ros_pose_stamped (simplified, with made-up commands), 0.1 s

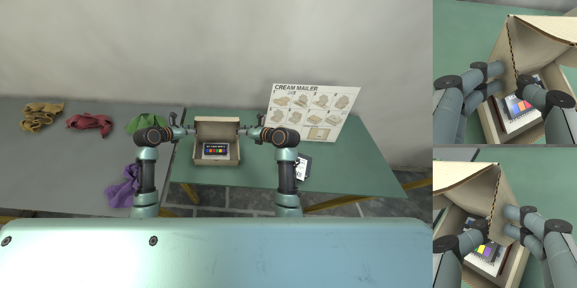R 537 -116 170, 62 50 -61, 38 -87 -32, 1, tips 0 -13 145, 12 6 147, -12 5 145. L 539 107 170, 60 -53 -60, -41 -85 34, 0, tips 0 9 146, 12 -8 146, -12 -9 146. Base. Head 0 58. Camera 120 -1 713, 53 0 -85, 0 -100 0
right_pose: {position: {x: 0.5375, y: -0.1161, z: 0.1698}, orientation: {x: -0.889, y: -0.118, z: -0.380, w: 0.229}}
right_gripper: {position: 0.0011}
right_thumb: {thumb_x: 0.0000, thumb_y: -0.0126, thumb_z: 0.1454}
right_index: {index_x: 0.0115, index_y: 0.0061, index_z: 0.1467}
right_middle: {middle_x: -0.0115, middle_y: 0.0053, middle_z: 0.1451}
left_pose: {position: {x: 0.5386, y: 0.1070, z: 0.1705}, orientation: {x: 0.885, y: -0.127, z: 0.376, w: 0.243}}
left_gripper: {position: 0.0004}
left_thumb: {thumb_x: 0.0000, thumb_y: 0.0091, thumb_z: 0.1462}
left_index: {index_x: 0.0115, index_y: -0.0081, index_z: 0.1462}
left_middle: {middle_x: -0.0115, middle_y: -0.0086, middle_z: 0.1460}
base: {forward: 0.0000, left: 0.0000, turn_left: 0.000}
head: {pan: -0.002, tilt: 1.014}

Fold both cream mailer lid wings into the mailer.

right_pose: {position: {x: 0.5357, y: -0.1033, z: 0.1681}, orientation: {x: -0.892, y: -0.033, z: -0.374, w: 0.253}}
right_gripper: {position: 0.0000}
right_thumb: {thumb_x: 0.0000, thumb_y: -0.0043, thumb_z: 0.1419}
right_index: {index_x: 0.0115, index_y: -0.0032, index_z: 0.1435}
right_middle: {middle_x: -0.0115, middle_y: -0.0009, middle_z: 0.1424}
left_pose: {position: {x: 0.5373, y: 0.0961, z: 0.1671}, orientation: {x: 0.889, y: -0.044, z: 0.369, w: 0.267}}
left_gripper: {position: 0.0000}
left_thumb: {thumb_x: 0.0000, thumb_y: -0.0029, thumb_z: 0.1400}
left_index: {index_x: 0.0115, index_y: 0.0009, index_z: 0.1431}
left_middle: {middle_x: -0.0115, middle_y: 0.0003, middle_z: 0.1429}
base: {forward: 0.0000, left: 0.0001, turn_left: 0.000}
